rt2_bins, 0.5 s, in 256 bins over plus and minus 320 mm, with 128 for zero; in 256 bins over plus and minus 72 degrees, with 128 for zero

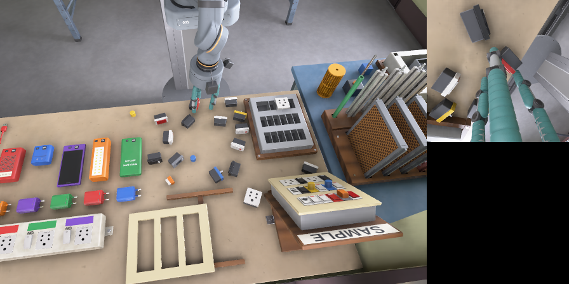R 494 -2 20, -5 -12 -99, -33 -94 13, 57. Base. Camera 1081 -36 773, -49 7 -87, 13 99 1

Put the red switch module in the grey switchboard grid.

0 128 128 128 128 128 128 169 128 128 128
